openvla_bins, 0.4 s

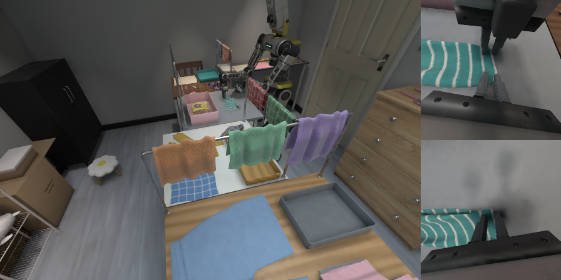R 136 -422 1740, 10 82 56, -32 -51 80, 17. L 210 -440 1750, -66 63 40, -6 -58 81, 14. Base. Camera 1583, -6 -77 -64

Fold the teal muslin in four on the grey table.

129 129 127 128 129 129 28 129 130 127 127 129 128 20 128 128 128
